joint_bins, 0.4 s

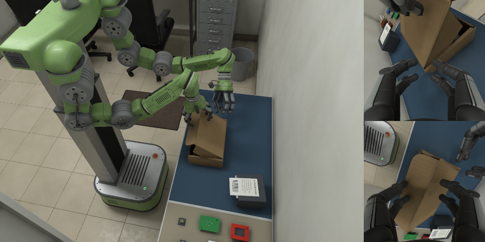R joints -22 -17 81 59 59 -146 56, 488 -29 153, 17 7 -98, 89 42 18, 65, tips 19 -41 146, 18 40 146, -18 40 147, -18 -41 146. L joints 6 7 50 48 88 -124 1, 589 72 112, 10 -70 -71, -65 49 -58, 28, tips 18 23 146, 18 -21 146, -18 -21 146, -18 21 146. Torso joints 685. Base. Camera 608 -770 1091, -16 60 -79, 98 21 -5

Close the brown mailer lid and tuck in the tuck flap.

128 128 125 130 126 131 126 131 128 128 128 128 128 128 128 128 128 128 128 128 119 180 84 111 115 148 46 64 128 128 128 128 128 128 128 128 128 128 128 128 128 128 128 128
